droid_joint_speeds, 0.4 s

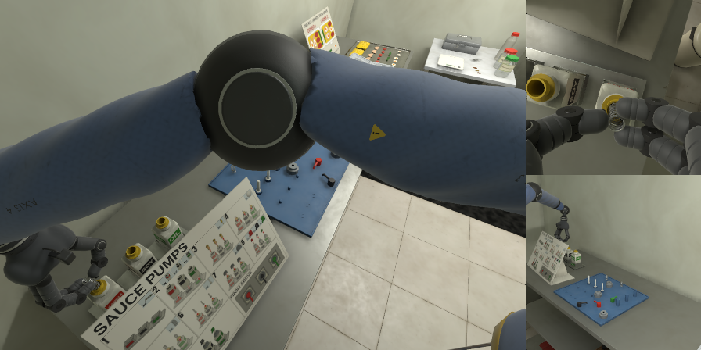R joints 104 -21 -145 41 -67 61 49, 905 189 159, -20 -7 -98, -22 97 -2, 5, tips 0 -16 159, 15 11 160, -15 12 160. Torso joints 726. Base. Camera 479 161 729, 35 -58 -74, -85 -52 1

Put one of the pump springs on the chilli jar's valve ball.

[-0.05, 0.11, 0.35, 0.02, -0.22, -0.38, -0.13, 0.98, 0.000, 0.000, 0.000, 0.000, 0.000, 0.000, 0.000, 0.001, 0.002, -0.002, 0.000, 0.000, -0.002]
